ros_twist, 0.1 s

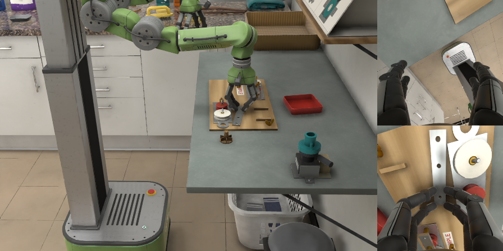R 546 -242 26, 1 1 -100, -98 18 -1, 11, tips 18 -13 145, 18 14 145, -18 14 145, -18 -15 146. L 362 145 167, 0 -2 -100, -52 -85 2, 126, tips 18 74 147, 18 -74 147, -18 -74 147, -18 74 147. Base. Camera 458 -1664 726, -6 88 -48, 100 5 -3

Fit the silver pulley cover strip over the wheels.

right_twist: {linear: {x: 0.020, y: 0.000, z: 0.000}, angular: {x: 0.00, y: 0.00, z: 0.09}}
right_gripper: {position: 0.000}
right_thumb: {thumb_x: 0.000, thumb_y: 0.000, thumb_z: 0.000}
right_index: {index_x: 0.000, index_y: 0.000, index_z: 0.000}
right_middle: {middle_x: 0.000, middle_y: 0.000, middle_z: 0.000}
right_ring: {ring_x: 0.000, ring_y: 0.000, ring_z: 0.000}
left_twist: {linear: {x: 0.000, y: 0.000, z: 0.000}, angular: {x: 0.00, y: 0.00, z: 0.00}}
left_gripper: {position: 0.126}
left_thumb: {thumb_x: 0.000, thumb_y: 0.000, thumb_z: 0.000}
left_index: {index_x: 0.000, index_y: 0.000, index_z: 0.000}
left_middle: {middle_x: 0.000, middle_y: 0.000, middle_z: 0.000}
left_ring: {ring_x: 0.000, ring_y: 0.000, ring_z: 0.000}
cmd_vel: {linear: {x: 0.000, y: 0.000}, angular: {z: 0.00}}
